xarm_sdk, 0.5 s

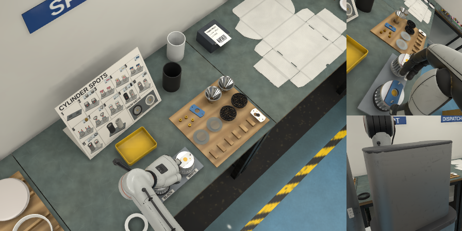R 447 -223 129, 1 1 -100, -10 -99 -1, 75, tips 21 18 177, 34 114 178, 9 114 178, -14 57 94, -30 56 84. Base. Camera 156 124 1566, 27 -36 -89, -75 -66 4
arm.set_servo_cartesian([447.4, -223.3, 128.7, -179.4, -0.4, -5.9])
arm.set_gripper_position(468)
arm.move_thumb(21.2, 17.9, 176.8)
arm.move_index(33.9, 114.1, 178.0)
arm.move_middle(8.9, 114.4, 178.0)
arm.move_ring(-14.0, 57.3, 93.8)
arm.move_little(-30.3, 55.6, 84.4)
base.move(0.0, 0.0, 0.0)

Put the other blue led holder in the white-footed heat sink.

arm.set_servo_cartesian([447.6, -222.2, 130.8, -179.3, -0.3, -5.9])
arm.set_gripper_position(471)
arm.move_thumb(21.3, 18.1, 176.8)
arm.move_index(33.8, 113.6, 178.0)
arm.move_middle(8.9, 113.8, 178.0)
arm.move_ring(-14.0, 57.3, 93.1)
arm.move_little(-30.2, 55.4, 84.2)
base.move(-1.1, -8.1, 0.0)
